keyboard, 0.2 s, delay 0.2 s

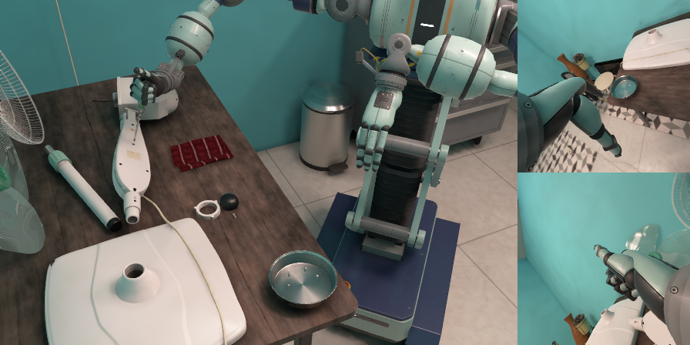R -261 721 1149, 40 0 -92, -85 -37 -37, 0, tips 68 94 80, 22 39 60, 5 38 58, -12 34 51. L 240 729 959, 0 100 0, 37 0 93, 96, tips 15 12 123, 21 -106 124, 4 -106 125, -13 -107 122. Camera 982, 0 64 77, 100 0 0

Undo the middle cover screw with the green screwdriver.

R> a15 r5 s2 k4 e12 l1
